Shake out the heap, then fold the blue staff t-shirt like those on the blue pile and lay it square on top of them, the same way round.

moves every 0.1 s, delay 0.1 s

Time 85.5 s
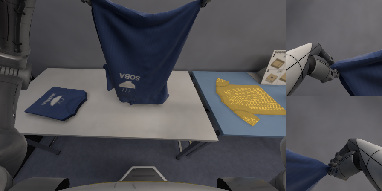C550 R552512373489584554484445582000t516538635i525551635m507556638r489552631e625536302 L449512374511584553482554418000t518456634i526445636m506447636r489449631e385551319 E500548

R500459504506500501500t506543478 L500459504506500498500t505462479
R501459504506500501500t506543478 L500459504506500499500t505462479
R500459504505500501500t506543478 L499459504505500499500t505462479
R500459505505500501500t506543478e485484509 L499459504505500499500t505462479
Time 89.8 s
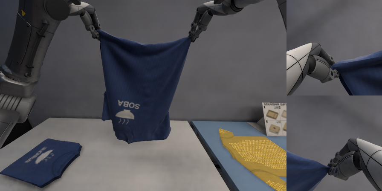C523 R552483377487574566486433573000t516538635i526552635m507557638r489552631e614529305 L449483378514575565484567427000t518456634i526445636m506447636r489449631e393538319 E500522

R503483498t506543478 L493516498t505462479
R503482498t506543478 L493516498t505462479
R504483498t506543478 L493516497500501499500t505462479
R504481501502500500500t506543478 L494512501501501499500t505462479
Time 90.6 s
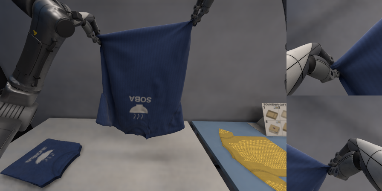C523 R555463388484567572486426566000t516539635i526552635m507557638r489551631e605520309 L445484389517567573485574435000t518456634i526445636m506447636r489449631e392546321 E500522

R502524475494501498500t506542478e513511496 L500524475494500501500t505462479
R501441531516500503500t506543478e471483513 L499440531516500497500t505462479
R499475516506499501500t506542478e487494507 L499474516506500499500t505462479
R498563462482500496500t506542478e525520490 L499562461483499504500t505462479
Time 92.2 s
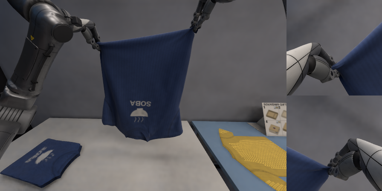C523 R555473382487574566485433573000t517539635i526552635m507557638r489551631e609523306 L445494382515574566484567428000t518455634i526445636m506447636r489449631e390549319 E500522

Rt506542478 Lt505462479
Rt506542478 Lt505462479
Rt506542478 Lt505462479
Rt506542478 Lt505462479
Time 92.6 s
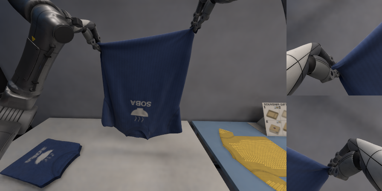C523 R555473382487574566485433573000t516539635i526552635m507557638r489551631e609523306 L445494383515574566484567428000t518455634i526445636m506447636r489449631e390549318 E500522

Rt506542478 Lt505462479
Rt506542478 Lt505462479
Rt506542478 Lt505462479
Rt506542478 Lt505462479
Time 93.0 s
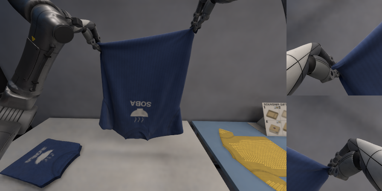C523 R555473382487574566485433573000t517539635i526552635m507557638r489551631e609523306 L445494383515574566484567428000t518455634i526445636m506447636r489449631e390549319 E500522

Rt506542478 Lt505462479
Rt506542478 Lt505462479
Rt506542478 Lt505462479
Rt506542478 Lt505462479
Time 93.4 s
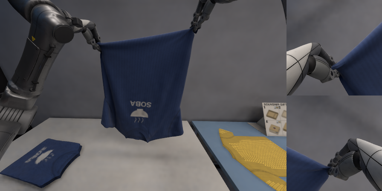C523 R555473382487574566485433573000t516539635i526552635m507557638r489551631e609523306 L445494383515574566484567428000t518455634i526445636m506447636r489449631e390549319 E500522

Rt506542478 Lt505462479
Rt506542478 Lt505462479
Rt506542478 Lt505462479
Rt506542478 Lt505462479
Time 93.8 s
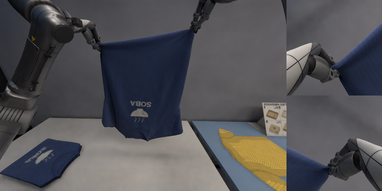C523 R555473382487574566485433573000t517539635i526552635m507557638r489551631e609523306 L445494383515574566484567428000t518455634i526445636m506447636r489449631e390549319 E500522

Rt506542478 Lt505462479
Rt506542478 Lt505462479
Rt506542478 Lt505462479
Rt506542478 Lt505462479
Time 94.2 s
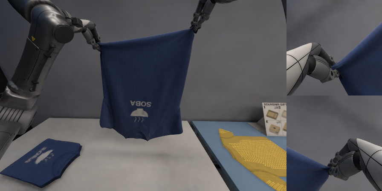C523 R555473382487574566485433573000t516539635i526552635m507557638r489551631e609523306 L445494383515574566484567428000t518455634i526445636m506447636r489449631e390549319 E500522

Rt506542478 Lt505462479
Rt506542478 Lt505462479
Rt506542478 Lt505462479
Rt506542478 Lt505462479
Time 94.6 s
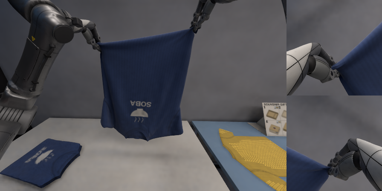C523 R555473382487574566485433573000t517539635i526552635m507557638r489551631e609523306 L445494383515574566484567428000t518455634i526445636m506447636r489449631e390549319 E500522

Rt506542478 Lt505462479
Rt506542478 Lt505462479
Rt506542478 Lt505462479
Rt506542478 Lt505462479
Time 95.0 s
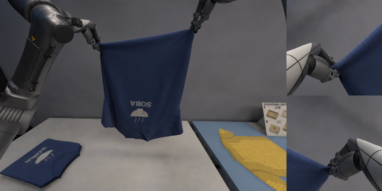C523 R555473382487574566485433573000t517539635i526552635m507557638r489551631e609523306 L445494383515574566484567428000t518455634i526445636m506447636r489449631e390549319 E500522

Rt506542478 Lt505462479
Rt506542478 Lt505462479
Rt506542478 Lt505462479
Rt506542478 Lt505462479
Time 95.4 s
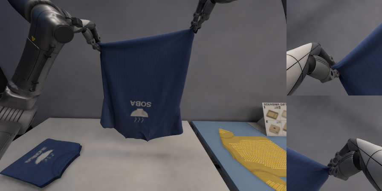C523 R555473382487574566485433573000t517539635i526552635m507557638r489551631e609523306 L445494383515574566484567428000t518455634i526445636m506447636r489449631e390549319 E500522

Rt506542478 Lt505462479
Rt506542478 Lt505462479
Rt506542478 Lt505462479
Rt506542478 Lt505462479
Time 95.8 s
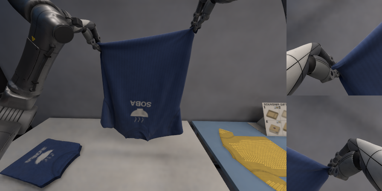C523 R555473382487574566485433573000t517539635i526552635m507557638r489551631e609523306 L445494383515574566484567428000t518455634i526445636m506447636r489449631e390549319 E500522

Rt506542478 Lt505462479
Rt506542478 Lt505462479
Rt506542478 Lt505462479 B501500500
Rt506542478 Lt505462479 B508500500
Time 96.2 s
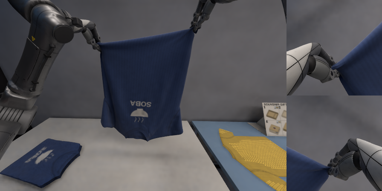C523 R555473382487574566485433573000t517539635i526552635m507557638r489551631e609523306 L445494383515574566484567428000t518455634i526445636m506447636r489449631e390549319 E500522

Rt506542478 Lt505462479 B520500500
Rt506542478 Lt505462479 B531500500
Rt506542478 Lt505462479 B537500500
Rt506542478 Lt505462479 B538500500
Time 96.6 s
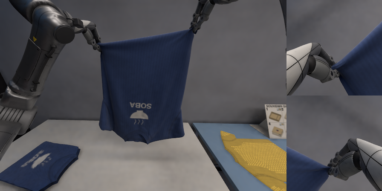C523 R555473383487574566485433572000t517539635i526552635m507557638r489551631e609523309 L445494384515574566484568428000t518455634i526445636m506447636r489449631e390550321 E500522

Rt506542478 Lt505462479 B535500500
Rt506542478 Lt505462479 B527500500
R500495489t506542478 Lt505462479 B515500500
Rt506542478 Lt505462479
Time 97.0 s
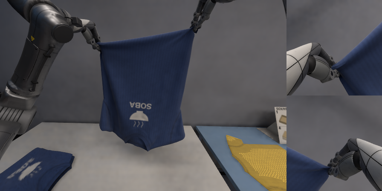C524 R555473381487575565485433573000t517539635i526552635m507557638r489551631e610522303 L445495382515574565484567427000t518455634i526445636m506447636r489449631e390549316 E500522

Rt506542478 Lt505462479
Rt506542478 Lt505462479
Rt506542478 Lt505462479
Rt506542478 Lt505462479
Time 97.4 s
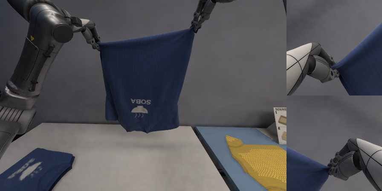C523 R555473381487574566485433572000t516539635i526552635m507557638r489551631e610523307 L445494382515574566484568428000t518455634i526445636m506447636r489449631e390549319 E500522

Rt506542478 Lt505462479
Rt506542478 Lt505462479
Rt506542478 Lt505462479
Rt506542478 Lt505462479
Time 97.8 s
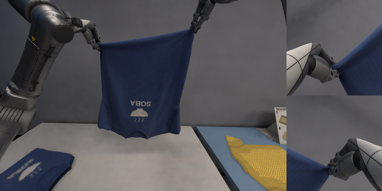C523 R555473382487574565485433573000t517539635i526552635m507557638r489551631e609523306 L445494383515574566484567428000t518455634i526445636m506447636r489449631e390549318 E500522

Rt506542478 Lt505462479
Rt506542478 Lt505462479
R500501508501501500500t506542478 L500502509501500500500t505462479
R500503519503503500500t506542478 L501505521503501499500t505462479
